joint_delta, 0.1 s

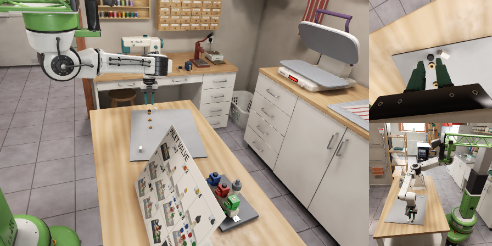R joints -15 79 -106 63 -93 71 -1, 695 441 71, 0 0 -100, 99 -14 0, 25. Torso joints 564. Base. Camera 466 -865 769, 28 80 -53, 95 -29 7

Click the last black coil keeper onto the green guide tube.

R493488495485497489389500 B500500500
